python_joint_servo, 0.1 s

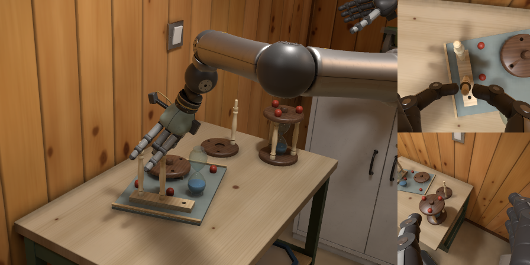R joints 98 78 -55 139 -66 6 -155, 489 -196 1271, 67 50 -55, 66 -73 15, 126, tips 0 -75 145, 23 74 147, 0 74 147, -23 74 147. L joints 122 74 -126 101 -68 -11 -139, 560 516 1001, 36 18 -91, 29 -95 -7, 17, tips 0 20 129, 23 -102 129, 0 -15 131, -23 -100 131. Torso joints 755. Base. Camera -293 1260 1558, 64 -65 -40, -70 -71 5
right.servo_j([1.713, 1.364, -0.953, 2.430, -1.157, 0.098, -2.703])
right.gripper.move(0.126)
right.move_thumb(0.000, -0.075, 0.145)
right.move_index(0.023, 0.074, 0.147)
right.move_middle(0.000, 0.074, 0.147)
right.move_ring(-0.023, 0.074, 0.147)
left.servo_j([2.122, 1.286, -2.191, 1.768, -1.193, -0.200, -2.428])
left.gripper.move(0.017)
left.move_thumb(0.000, 0.020, 0.129)
left.move_index(0.023, -0.102, 0.129)
left.move_middle(0.000, -0.015, 0.131)
left.move_ring(-0.023, -0.100, 0.131)
torso.move(0.755)
base.move(0.000, 0.000, 0.000)

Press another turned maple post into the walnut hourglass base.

left.servo_j([2.122, 1.286, -2.191, 1.768, -1.193, -0.199, -2.428])
left.gripper.move(0.009)
left.move_thumb(0.000, 0.016, 0.129)
left.move_middle(0.000, -0.010, 0.131)
left.move_ring(-0.023, -0.103, 0.128)
